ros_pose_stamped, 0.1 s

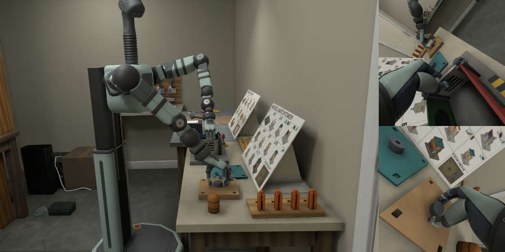R 514 -374 835, 1 0 -100, 99 15 1, 43, tips 13 11 105, 20 67 106, 5 67 105, -8 33 56. L 429 -20 883, 2 -5 -100, -26 96 -5, 0, tips 13 -34 104, 14 -46 105, 5 -37 54, -8 -34 49. Base. Camera 627 -1350 1267, -21 95 -22, 98 21 -4
right_pose: {position: {x: 0.5145, y: -0.3744, z: 0.8351}, orientation: {x: 0.654, y: 0.757, z: 0.004, w: 0.003}}
right_gripper: {position: 0.0435}
right_thumb: {thumb_x: 0.0128, thumb_y: 0.0111, thumb_z: 0.1048}
right_index: {index_x: 0.0195, index_y: 0.0670, index_z: 0.1056}
right_middle: {middle_x: 0.0051, middle_y: 0.0674, middle_z: 0.1053}
right_ring: {ring_x: -0.0083, ring_y: 0.0334, ring_z: 0.0559}
left_pose: {position: {x: 0.4293, y: -0.0204, z: 0.8834}, orientation: {x: -0.130, y: 0.991, z: -0.026, w: 0.005}}
left_gripper: {position: 0.0000}
left_thumb: {thumb_x: 0.0128, thumb_y: -0.0340, thumb_z: 0.1044}
left_index: {index_x: 0.0136, index_y: -0.0458, index_z: 0.1053}
left_middle: {middle_x: 0.0054, middle_y: -0.0370, middle_z: 0.0545}
left_ring: {ring_x: -0.0083, ring_y: -0.0342, ring_z: 0.0490}
base: {forward: 0.0000, left: 0.0000, turn_left: 0.000}

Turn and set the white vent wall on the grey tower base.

right_pose: {position: {x: 0.5145, y: -0.3747, z: 0.8351}, orientation: {x: 0.654, y: 0.757, z: 0.004, w: 0.003}}
right_gripper: {position: 0.0339}
right_thumb: {thumb_x: 0.0128, thumb_y: 0.0161, thumb_z: 0.1048}
right_index: {index_x: 0.0195, index_y: 0.0620, index_z: 0.1056}
right_middle: {middle_x: 0.0051, middle_y: 0.0622, middle_z: 0.1053}
right_ring: {ring_x: -0.0083, ring_y: 0.0334, ring_z: 0.0562}
left_pose: {position: {x: 0.4295, y: -0.0204, z: 0.8834}, orientation: {x: -0.131, y: 0.991, z: -0.026, w: 0.005}}
left_gripper: {position: 0.0005}
left_thumb: {thumb_x: 0.0128, thumb_y: -0.0350, thumb_z: 0.1039}
left_index: {index_x: 0.0136, index_y: -0.0443, index_z: 0.1044}
left_middle: {middle_x: 0.0053, middle_y: -0.0369, middle_z: 0.0550}
left_ring: {ring_x: -0.0083, ring_y: -0.0342, ring_z: 0.0488}
base: {forward: 0.0000, left: -0.0001, turn_left: 0.000}
